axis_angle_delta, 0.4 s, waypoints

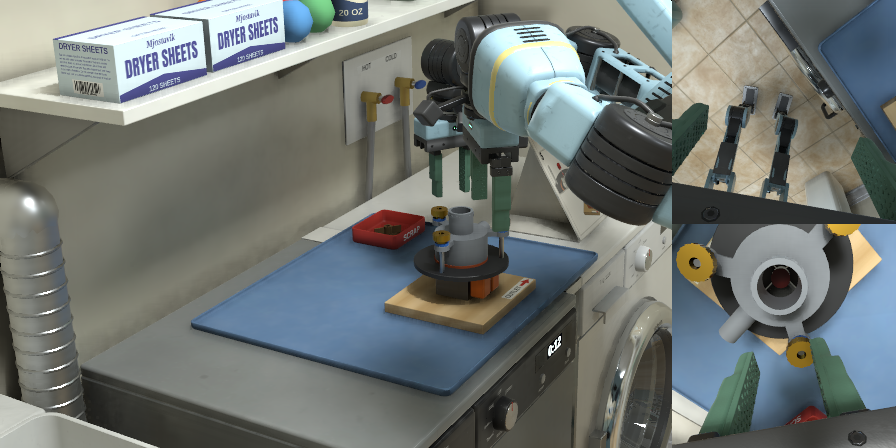R 403 -427 193, 0 0 -100, 95 30 0, 40. L 432 -20 306, 0 0 -100, 0 -100 0, 110. Base. Camera 735 1301 794, -8 -93 -35, -99 10 -5

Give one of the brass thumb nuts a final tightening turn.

right position: -3.7 3.4 0.0; rotation: -0.01 0.00 1.00 48.0
left position: 0.0 0.0 0.0
base: 0.0 0.0 0.0
